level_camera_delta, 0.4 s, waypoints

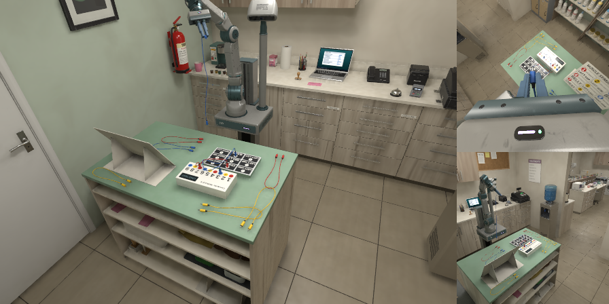R -140 306 1473, 26 77 -59, -91 0 -41, 12. Base. Camera 996, -3 58 81, 100 6 0

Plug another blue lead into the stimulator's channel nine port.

R500500500500500500488 B500500500
